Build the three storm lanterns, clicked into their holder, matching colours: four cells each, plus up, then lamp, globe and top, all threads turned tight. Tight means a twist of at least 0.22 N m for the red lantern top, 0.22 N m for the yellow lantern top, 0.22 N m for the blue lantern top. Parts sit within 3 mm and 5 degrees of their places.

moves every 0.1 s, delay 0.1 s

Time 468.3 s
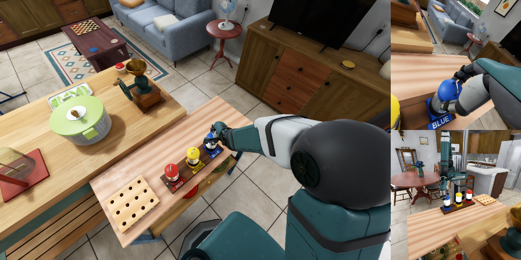C556 R513667350480598503508498600047t517516624i525577625m507578625e535544270 E550557

R495500500501479484500
R496500499502479485500
R497500499503480485500
R498501499503483488500
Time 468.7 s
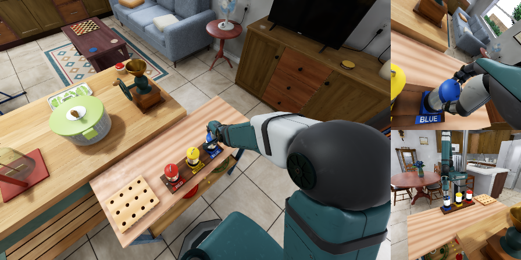C556 R512667349501600503476498597046t514516624i525577625m507578626e533544269 E550557

R498501499502488491500
R499501499501494495500
R500500500500498498500
hold
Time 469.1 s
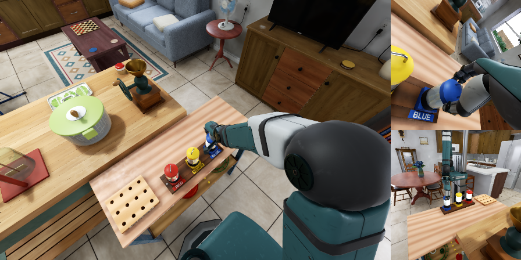C556 R512667349511599507462498592046t512516624i525576625m507578626e532544269 E550557

hold
R501500500498506504500
R502500500497513508500
R503500501496517511500
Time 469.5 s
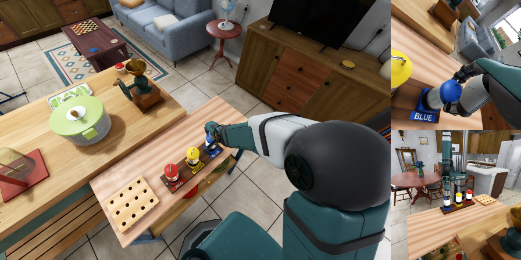C556 R511667349507600505468498595046t510516624i525576625m507578626e532544269 E550557

R504500501496518512500t512551478
R504500500498518512500
R504500500499516511500t509541487i497480496m499478493
R504501500499509507500t501515498i499493499m499492499
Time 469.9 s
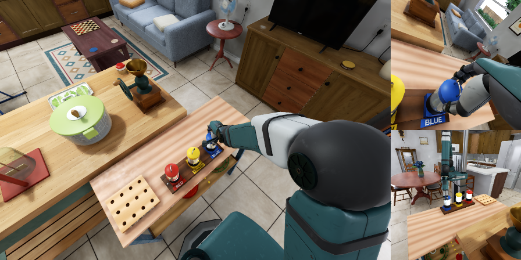C556 R512666350490599501493498600046t513516624i525576625m507578625e534544269 E550557

Rt497499500i500501500m500501501
R500500499t497497499i500502499m500503500
Rt498496499i500504500m501505500
R500500500500500500500t501491499i499510500m500510499
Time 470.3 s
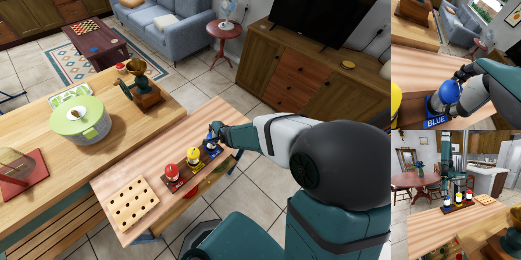C556 R513666349486599501498498600052t511513624i525579625m506581626e534544269 E550557

Rt503494500i499510500
Rt503498501i499503500m500502500
R500500500500499499500t502502501i499498500m500496500
R499500500501490493500t502503501
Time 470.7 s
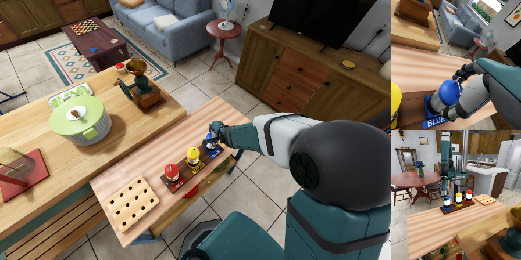C556 R513666349486599501498498600066t513507624i524587625m507588625e534544269 E550557

R497500500502480486500
R496500499505470479500t501501500i500499500
R495500497509464474500
R496501496514462473500
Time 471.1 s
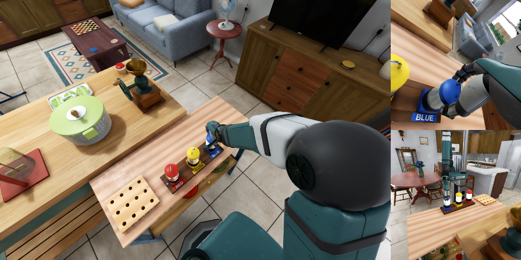C556 R512667349515598510456498590060t515509624i524585625m507585625e532544269 E550557

R496502495517464474500t500505500i500494500m500494500
R498502495518471478500t500512500i500488500m500488500
R499502496517479483500i500488500m500488500
R499501497510489491500t500507499i500497500m500496499
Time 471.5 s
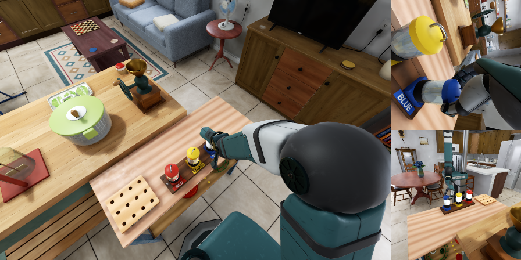C556 R512667349534583545421498562050t516513625i524577626m506578626e530544269 E550557

Rt501528494i499489498m499488496
Rt503547484i498479495m499479492
R500500500500500500500t504551479i497475493m499476490
R499500500t505552478i497471492m500473489
R499501500m500472489
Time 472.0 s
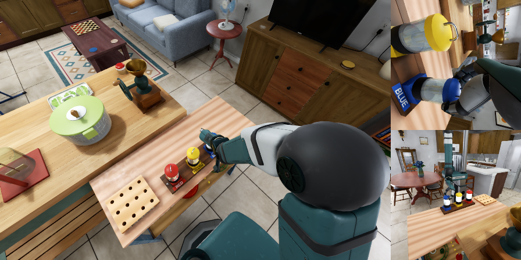C556 R512667349534581548420499560046t516516624i524578625m505578626e530545269 E550557

R499500500498502502500
R499500501496504504500
R500499502493508507500t506549479i496472492m500474490
R500499502490512509500t505543484i497476494m500477492
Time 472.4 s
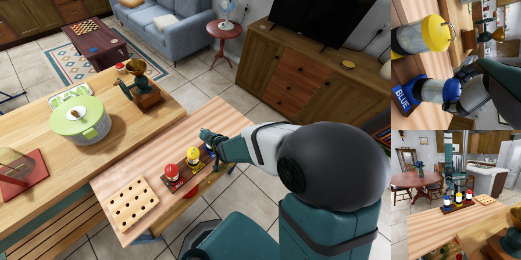C556 R512667349534583545422498562046t514517624i525577625m506577625e530544269 E550557

R500499502488515511500t505538488i497478495m500479493
R501499502489517513500
R502499502490518513500t507541486i497477495m500478493
R502499502491519513500t508546482i497474493m500476492
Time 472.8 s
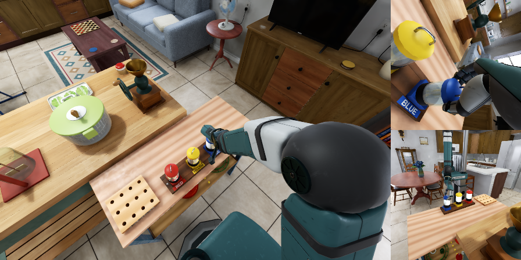C556 R512667349526593524437498578046t513516624i524577625m506577625e531544269 E550557

R501499502492519513500t509550479i497472492m500474491
R501499501493519514500t509552477i496471491m500473490
R501499500494520514500
R501499500496520514500
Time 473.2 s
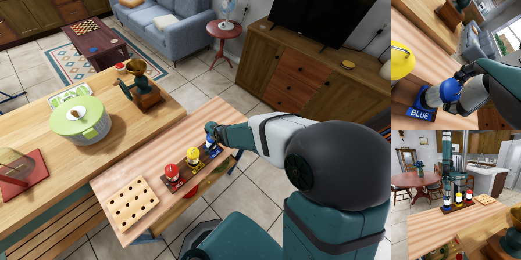C556 R513667350512599507462498592045t512517624i525577626m507577625e533544269 E550557

R500500500497519514500
R500500499498517513500
R500500499499513509500t513552477i497471491
R499500500499508506500
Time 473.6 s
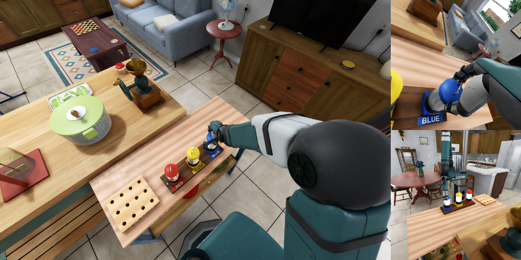C556 R513667349491600501491498600045t509517624i524577626m507577625e534544269 E550557

hold
R498500500500502502500t515550478m498474491
hold
hold
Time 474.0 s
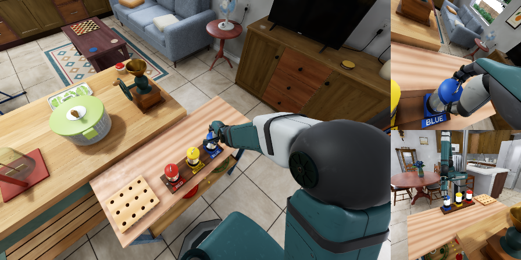C556 R513667350488599501497499600045t509517624i526577626m508577625e534544269 E550557

R498500500500504503500t516550478
R499500499501508507500
R499500499501512510500
R500500499501515512500t514551477
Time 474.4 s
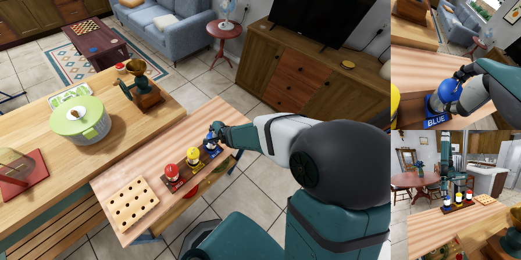C556 R513667349482598502504498600045t512517624i526577626m507576624e534544269 E550557

R501501499503516514500
R501501499504515514500t515552477i494470491
R501501500504513512500
R501501501503510510500
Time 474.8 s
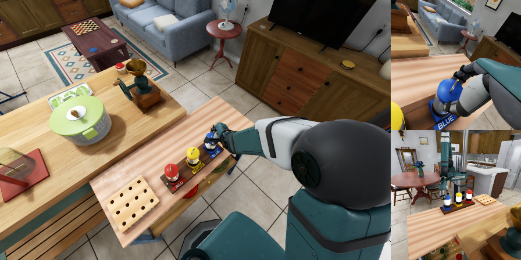C556 R513667349467594509523499597045t512517624i525577626m507576624e535544270 E550557

R502501500502506506500t516552476m498476492
hold
hold
R502501501500500499500t513542485i498476494m500482495
